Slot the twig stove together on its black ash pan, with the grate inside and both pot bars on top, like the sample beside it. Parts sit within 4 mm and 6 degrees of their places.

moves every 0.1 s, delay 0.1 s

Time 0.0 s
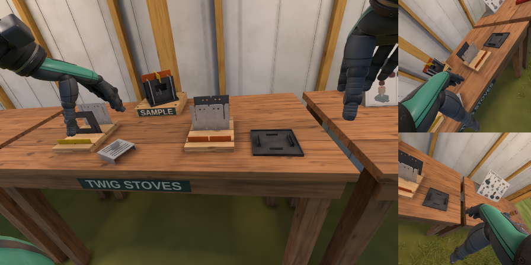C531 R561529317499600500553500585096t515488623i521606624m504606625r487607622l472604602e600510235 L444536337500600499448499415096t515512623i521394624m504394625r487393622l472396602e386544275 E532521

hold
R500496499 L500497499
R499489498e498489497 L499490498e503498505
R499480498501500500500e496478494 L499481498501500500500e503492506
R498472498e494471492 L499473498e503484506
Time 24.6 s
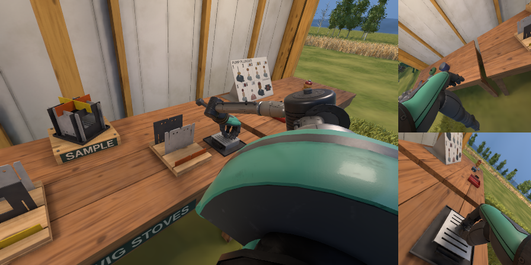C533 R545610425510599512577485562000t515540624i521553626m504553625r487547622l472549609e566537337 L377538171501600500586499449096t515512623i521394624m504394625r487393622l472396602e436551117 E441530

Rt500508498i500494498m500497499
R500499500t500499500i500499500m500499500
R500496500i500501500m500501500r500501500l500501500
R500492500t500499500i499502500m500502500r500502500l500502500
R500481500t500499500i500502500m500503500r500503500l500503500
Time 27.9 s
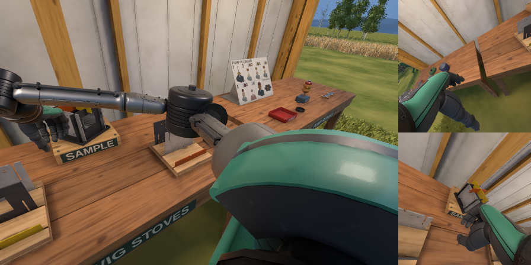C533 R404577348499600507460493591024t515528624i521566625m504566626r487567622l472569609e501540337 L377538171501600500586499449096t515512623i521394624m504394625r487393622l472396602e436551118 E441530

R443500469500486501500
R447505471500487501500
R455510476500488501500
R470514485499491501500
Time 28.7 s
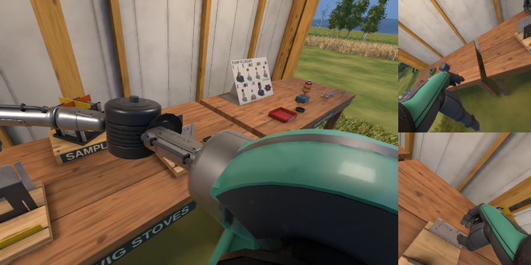C533 R375582332497600505438494578024t515528624i521566625m504566626r487567622l472569609e477541319 L377538171501600500586499449096t515512623i521394624m504394625r487393622l472396602e436551118 E441530

hold
R500508500t500502500i500498500m500496499r500497500l500497500
R501516500t500504500i500495500m500494499r500494500l500495500
R501524500t500504500
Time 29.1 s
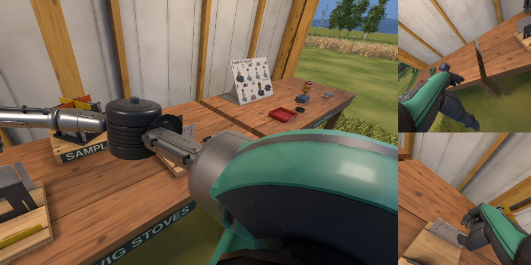C533 R375584332496600505438493578021t515529624i521565625m504564625r487565622l472567609e478541319 L377538171501600500586499449096t515512623i521394624m504394625r487393622l472396602e436551118 E441530

R501526500t500504500i500495500m500496500r500494500l501495500
R500525500t500504500i500495500m500496500r500494500l501495500
R500520499i500495500m500496500r500494500
R500511499t500504500i500495500m500496500r500494500l500496500
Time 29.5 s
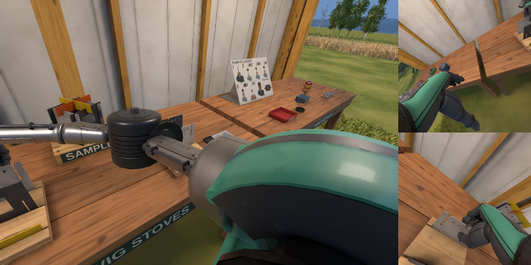C533 R375595332496600505438494578010t515534624i521559625m504558625r487557622l473560609e478546319 L377538171501600500586499449096t515512623i521394624m504394625r487393622l472396602e436551118 E441530

Rt500504500i500495500m500496500r500494500l500496500
Rt500504500i500495500m500496500l500496500
Rt500504500i500495500m500495500r500499499l500496500
Rt500506498i500497499m500500499r500497499l500495500
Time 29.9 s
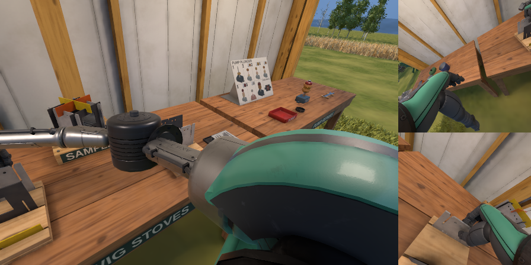C533 R375597332496600506438493578002t515537625i521553626m504553625r487552623l473556609e478547318 L377538171501600500586499449096t515512623i521394624m504394625r487393622l472396602e436551118 E441530

Rt501512496i499495497m500499499
Rt502518492i499492495m501498497r501496498
R500498501m501497499r501496498
R501492501t502518493i499491496m500496499
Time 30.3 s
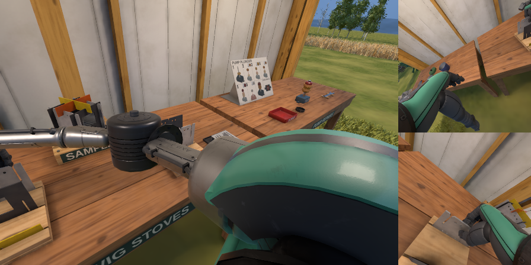C533 R375597332496600505438494578000t516539624i521552625m504553624r487552622l472552609e478547318 L377538171501600500586499449096t515512623i521394624m504394625r487393622l472396602e436551118 E441530

R502484501499501501500
R505471503499504501500
R511460506500507500500i500491497e505482508
R521453510500509500500e511479515
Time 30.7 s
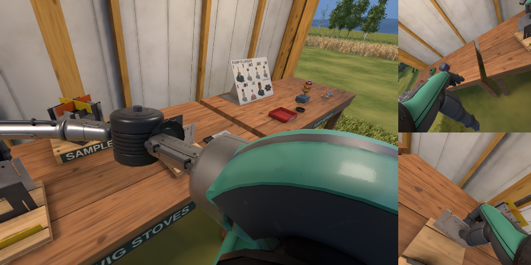C533 R377589333496600505440494580000t516539624i520553625m504552625r487550621l472552609e479546320 L377538171501600500586499449096t515512623i521394624m504394625r487393622l472396602e436551117 E441530

R530452516499511500500t500516494i500487495m501496498r500499500e518480520
R541456523498513500500e525484524
R550462528498514500500e533488527
R558471531498514500500e541492529
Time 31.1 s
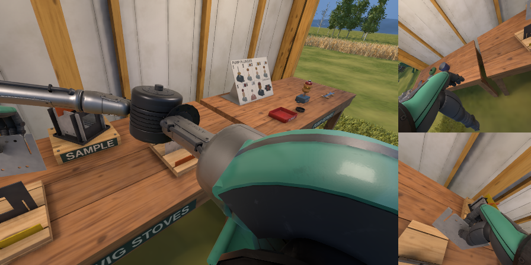C533 R390571340496600504454495589000t516539624i521553626m504552625r487550622l473551609e486538327 L377538171501600500586499449096t515512623i521394624m504394625r487393622l472396602e436551118 E441530

R562478533498514500500e544496527
R564484535498514499500e548497524
R565488536498515499500e549498520
R566489536498515499500e552498517
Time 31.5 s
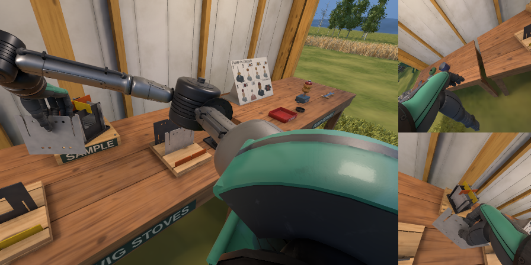C533 R415563354496600502473497596000t516539624i521553626m505552625r487550622l473551609e504536339 L377538171501600500586499449096t515512623i521394624m504394625r487393622l472396602e436552118 E441530

R566490535498515499500e552498513
R566490535498515499500e553498509
R566489536498515500500e551496505
R566489536498514500500
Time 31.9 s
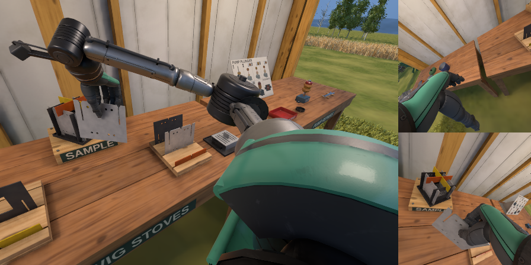C533 R442559368496600501493499600000t516539624i521553626m505552625r487550622l473551609e525535344 L378538171501600500586499449096t515512623i521394624m504394625r487393622l472396602e436551117 E441530

R566490535498514499500
R565490535499515499500
R565490535499515499500
R565491535498514500500
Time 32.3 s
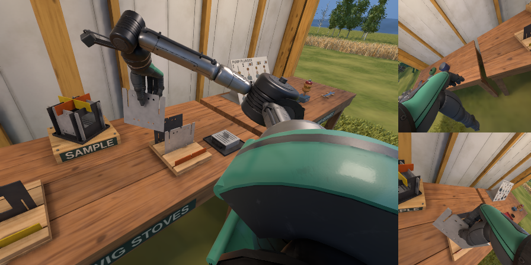C533 R469555382496600500514501599000t516539624i521553626m505552625r487550622l473551609e545533344 L378537171501600500586499449096t515512623i521394624m504394625r487393622l472396602e436551117 E441530

R565492535498514500500
R565496535499515500500
R565499535499515500500
R564506534499514500500t499516494i499488495m500495497
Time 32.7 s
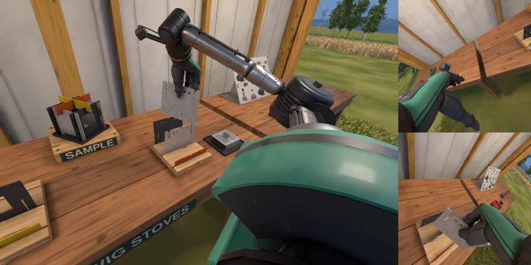C533 R496553397495600498534504594000t516539624i521553626m505552625r487550622l473551609e560532339 L378537171501600500586499449096t515512623i521394624m504394625r487393622l472396602e436551117 E441530

R561513533499514500500
R557523531499514499500
R552532528499515499500
R543542523499514500500
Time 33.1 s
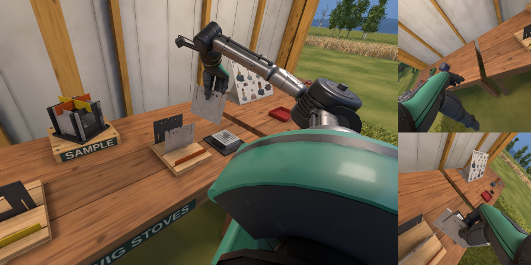C533 R521560410495600496553506585000t516539624i522552626m504551624r487550622l473551609e570532334 L378537171501600500586499449096t515512623i521394624m504394625r487393622l472396602e436551117 E441530

R534547518499513500500
R523546512499511500500
R515540507499509500500
R508529503500507500500
